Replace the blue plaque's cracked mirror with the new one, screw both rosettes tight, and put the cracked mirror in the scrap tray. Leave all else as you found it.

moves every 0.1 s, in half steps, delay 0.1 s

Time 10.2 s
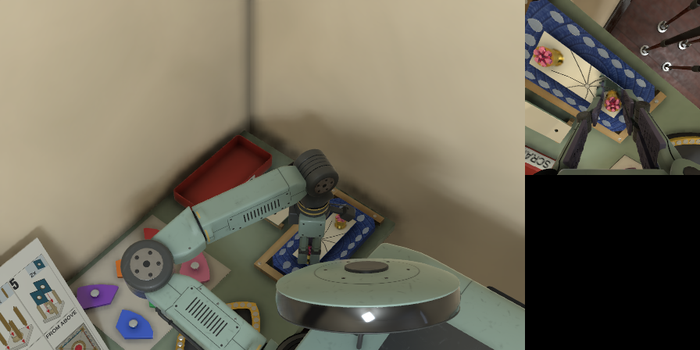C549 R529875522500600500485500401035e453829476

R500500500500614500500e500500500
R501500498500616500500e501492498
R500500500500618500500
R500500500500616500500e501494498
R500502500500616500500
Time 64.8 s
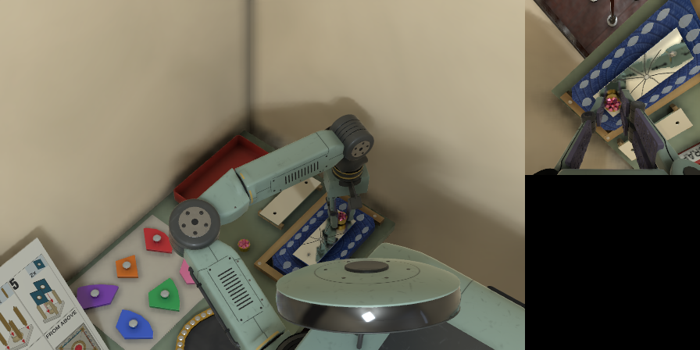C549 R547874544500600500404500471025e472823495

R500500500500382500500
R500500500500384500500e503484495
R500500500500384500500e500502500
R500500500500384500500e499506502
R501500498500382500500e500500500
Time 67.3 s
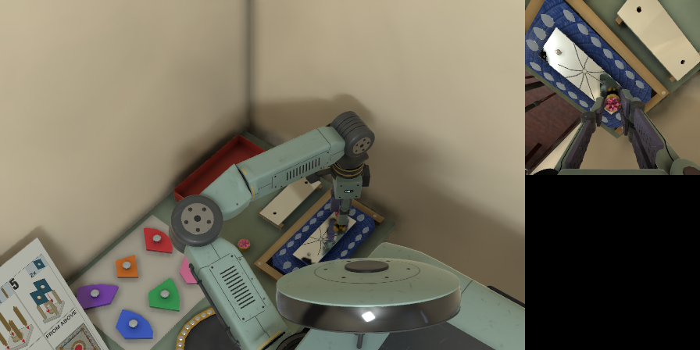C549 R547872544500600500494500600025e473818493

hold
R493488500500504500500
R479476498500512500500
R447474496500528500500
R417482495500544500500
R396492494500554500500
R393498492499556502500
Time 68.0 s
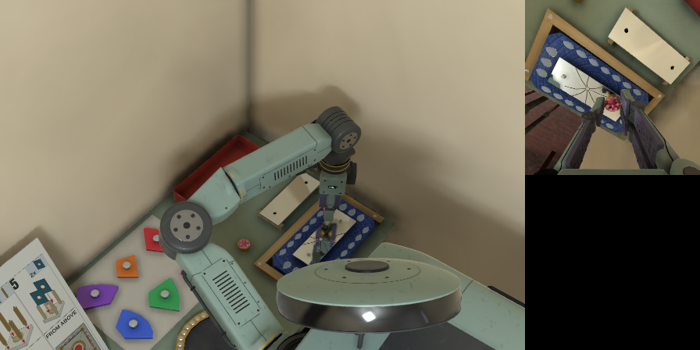C549 R538868544500600501513499599025e467818488

R390500492499558502500
R392500493499558502500e447536450
R390500492500560500500e450532448
R388502491499560502500e457506438
R392504493499558502500e465498441
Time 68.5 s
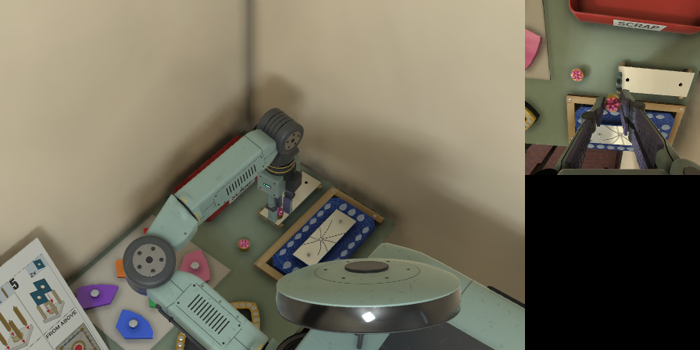C549 R510867542501600500560499580025e452826474

R395512493499558502500e467508445
R406534493500552500500e472506448
R427554495500540500500e477512458
R459558497502524501500
R486554500
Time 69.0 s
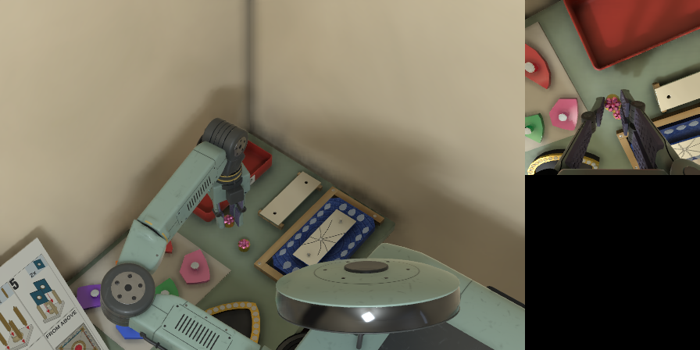C549 R485874540501600500590500544025e444827461

R500538500
R500522500
R500510500
R500506500
hold
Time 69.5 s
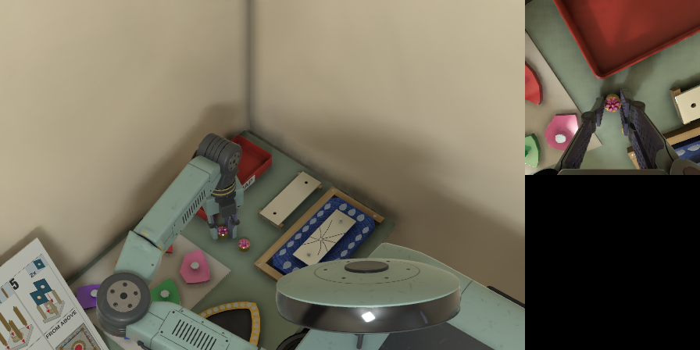C549 R483883540500600500591500540025e442832459

hold
R500500500500500500511
hold
hold
hold
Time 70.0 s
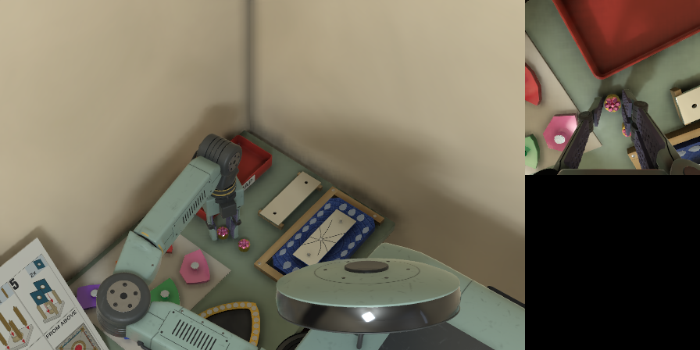C549 R483883540500600500591500541035e442832459

hold
hold
R500492500
R500474500
R510450499500504500500
R526428498500514500500
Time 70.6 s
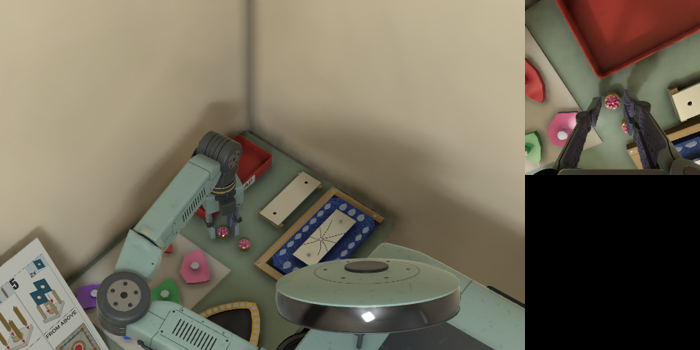C549 R483879540500600500591500540036e443831459

R552430494500530500536
R581446489500546500500
R601472488499558502500
R609490488499562502500
R610498486498562499500e529508555
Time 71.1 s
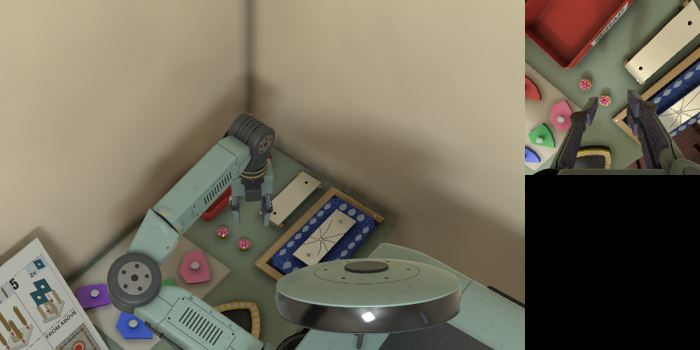C549 R501866538499600501600501506051e447824465

R613500486498564499500e534512561
R613502486498564499500
R611504487500564500500
R599510489501556498500
R578520491501544498500
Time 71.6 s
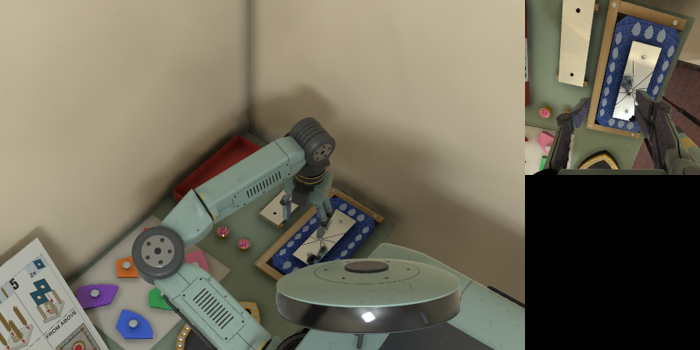C549 R529867534499600500587501451072e457825481

R549524494498528499500
R521520497
R506512499
R498508499501500498500
hold
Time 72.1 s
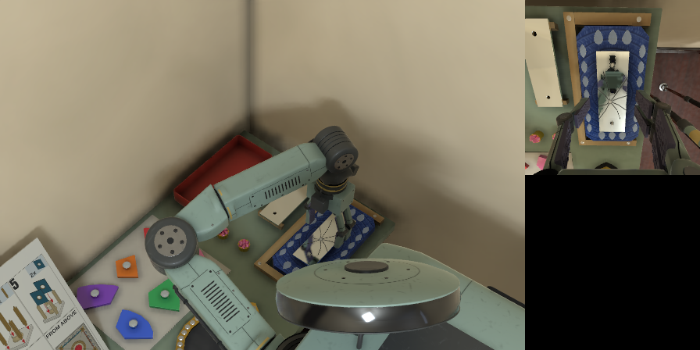C549 R538871533500600500578500437072e463827488

R499502502
hold
R500502500
hold
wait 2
R500510500
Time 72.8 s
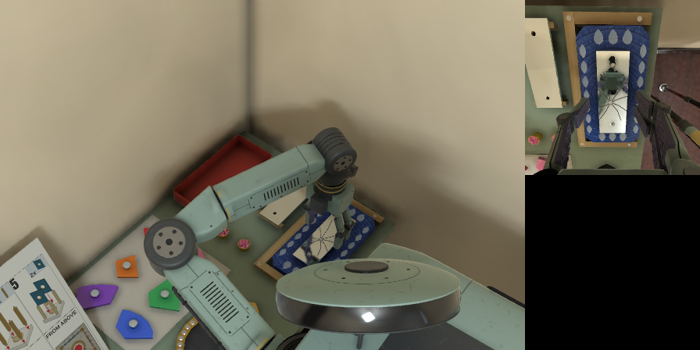C549 R538872533500600500578500437072e462828487

R501522498
R501530498
R500528500
R500516500
hold
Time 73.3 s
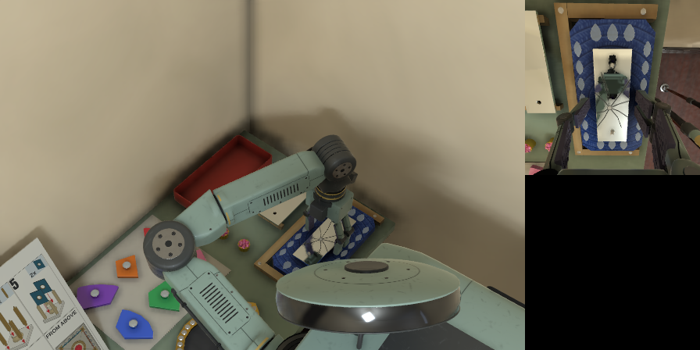C549 R538877533500600500578500437072e462830488

hold
R500500500500500500473
hold
hold
hold
hold
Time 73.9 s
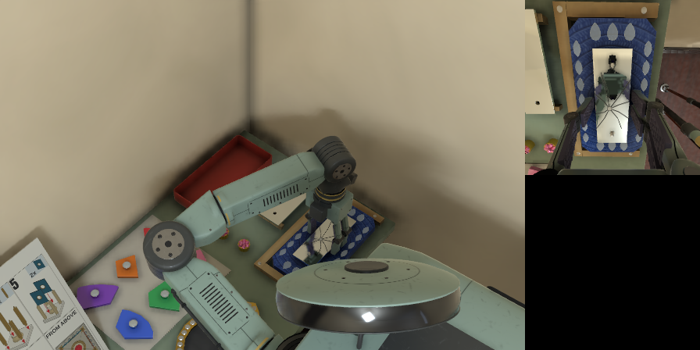C549 R538878533500600500578500437055e461830487

hold
hold
hold
R500482500
R496464502
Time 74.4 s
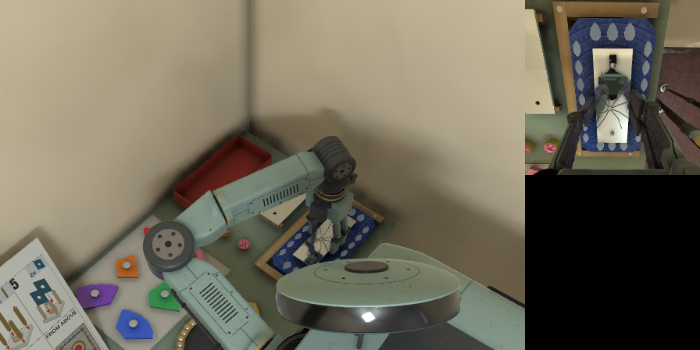C549 R538877533500600500578500437053e461830487

R478450519
R453450538e497472486
R429466556e491468477
R418484566e489482481
R414496568
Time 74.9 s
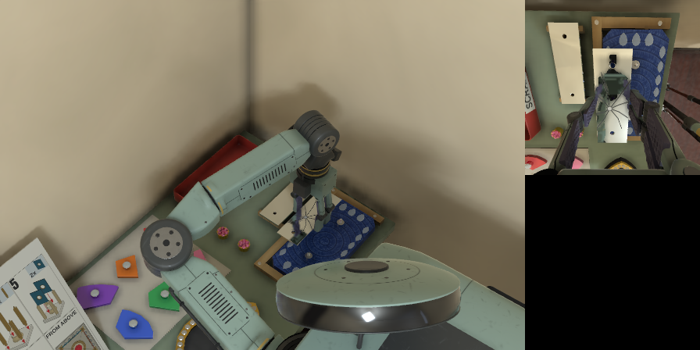C549 R528867541500600499578499437053e461824485

R412500571
R410500570
R409500572
R412500571
R415502571502502501500
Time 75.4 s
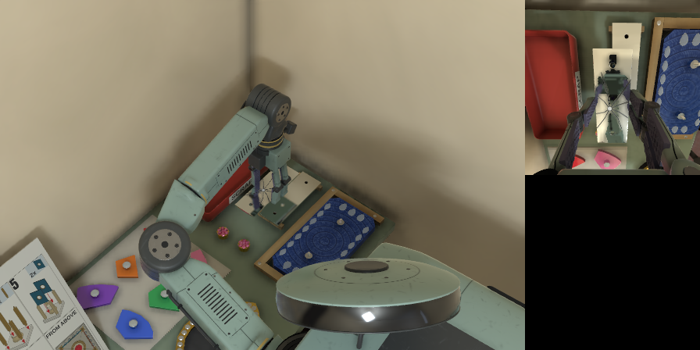C549 R505867560501600499578499437053e460826484

R415504571
R414508568
R432516556
R449522541
R472522525
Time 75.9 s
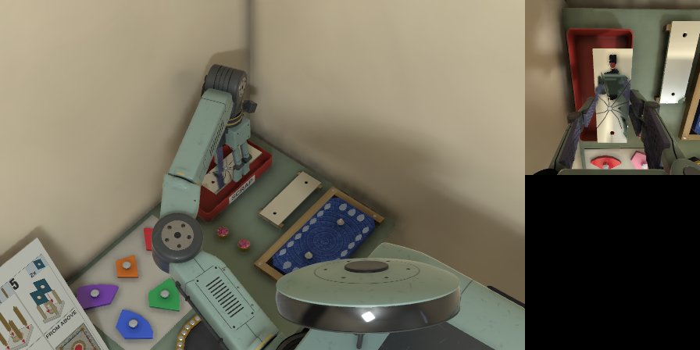C549 R485869576501600499577499436053e465828490

R491516511
R502510501
R503508499
R500504500
hold
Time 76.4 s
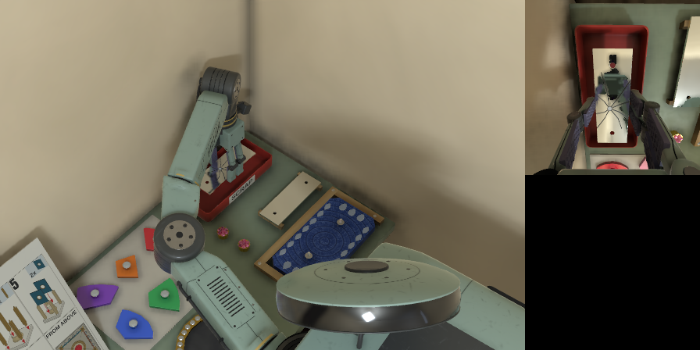C549 R483872578500600500577500436053e465829491

hold
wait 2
R500518500
R500536500
R500550500
R500548500
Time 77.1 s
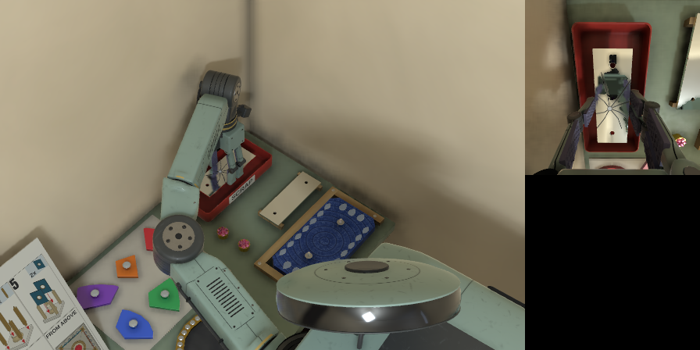C549 R483876578500600500577500436053e465831491

R500534500
R498516499
hold
R500500500
hold
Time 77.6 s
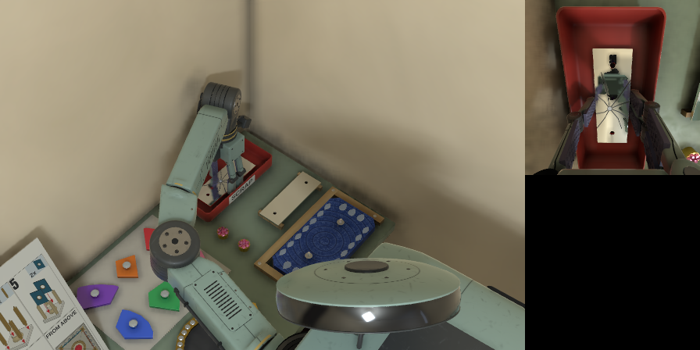C549 R482883578500600500577500436053e463835490

hold
R500500500500500500510
R500500500500500500509
hold
hold
R500492500
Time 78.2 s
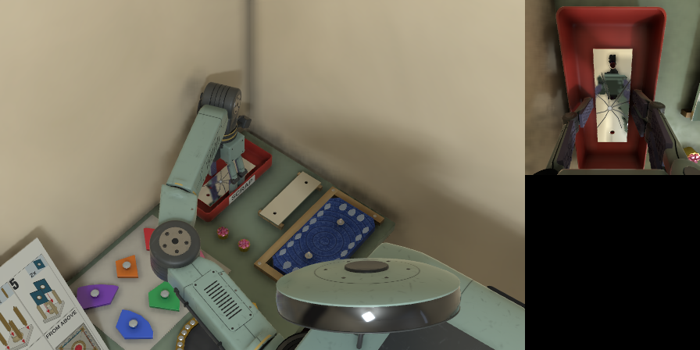C549 R483883578500600500577500436062e463835490

R500476500
R506450499
R513428494
R536428485500500500510
R567444475
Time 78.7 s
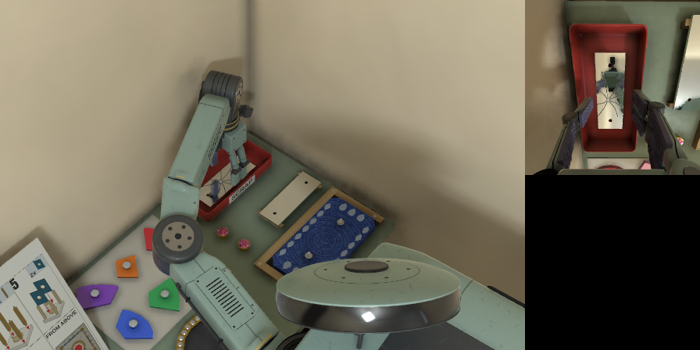C549 R484872577500600500577500436062e465830491

R591468467
R601488464
R599498462
R599504462498498499500
R589510467e513506513
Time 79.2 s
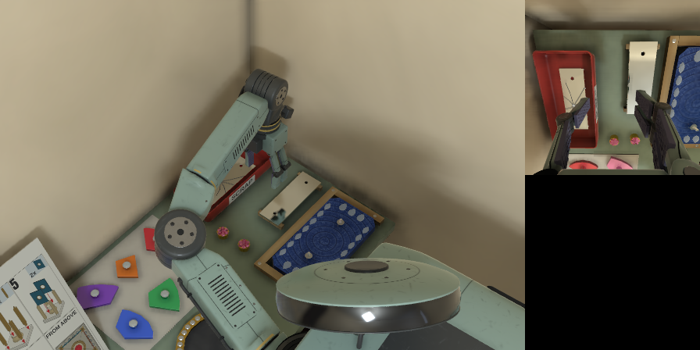C549 R508866568500600501577501436072e466825490

R570520474
R544524484
R520520492
R506512499
R499508502
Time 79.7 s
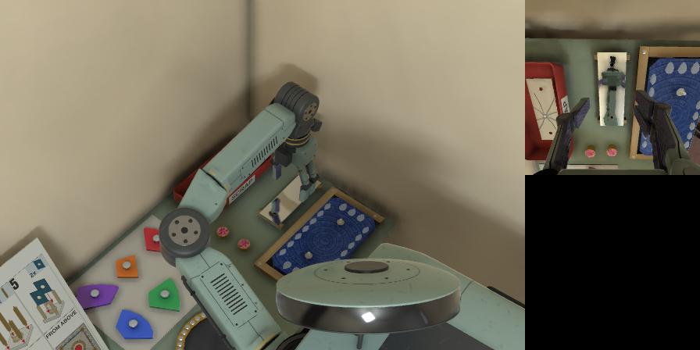C549 R521870563500600500578500437072e468827492

R499506502
hold
hold
hold
R500512500
R500526500
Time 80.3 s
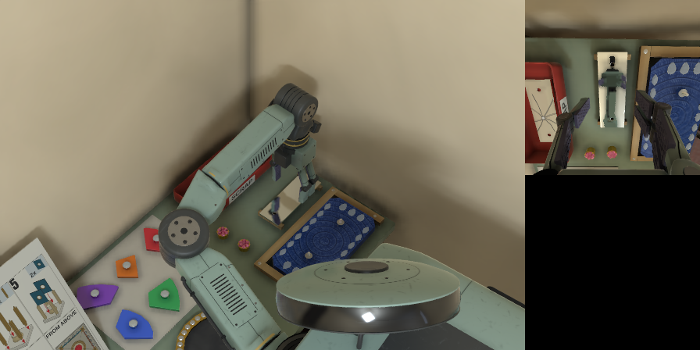C549 R521872564500600500578500437072e468827492

R500540500
R500544500
R500542500
R499532502
R498518499
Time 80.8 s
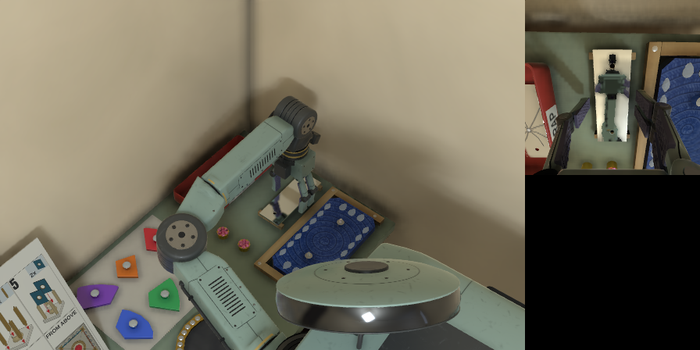C549 R521881564500600500578500437072e466832493

R500506500
hold
R500500500500500500473
hold
hold
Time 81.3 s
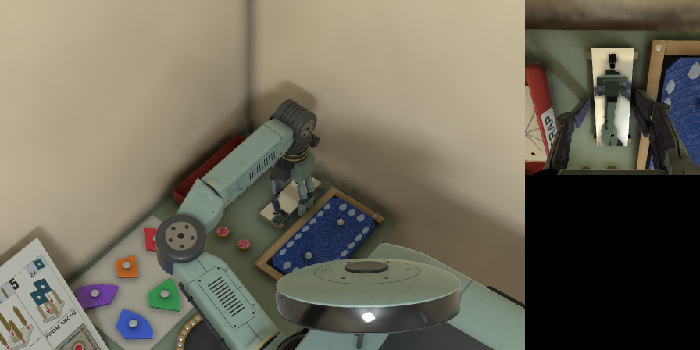C549 R520883564500600500578500437069e466833493

hold
hold
hold
hold
hold
R500482500
